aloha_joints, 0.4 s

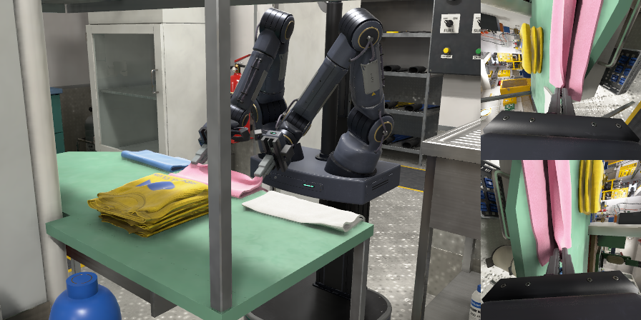R joints -61 47 -55 132 -4 -38 -69, 509 -108 894, 87 11 -49, 48 6 87, 4. L joints -15 34 13 134 -131 61 52, 483 109 894, 87 10 -49, -49 -6 -87, 3. Torso joints 436. Base. Camera 1456 910 1267, -72 -65 -26, -67 75 0
[-0.270, 0.601, 0.223, 2.332, -2.278, 1.071, 0.907, 0.02, -1.072, 0.812, -0.962, 2.308, -0.068, -0.656, -1.200, 0.04, 0.436, 0.000, 0.000, 0.000]

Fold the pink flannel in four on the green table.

[-0.275, 0.631, 0.221, 2.351, -2.313, 1.126, 0.956, 0.01, -1.060, 0.840, -0.951, 2.328, -0.051, -0.723, -1.195, 0.00, 0.436, 0.000, 0.000, 0.000]
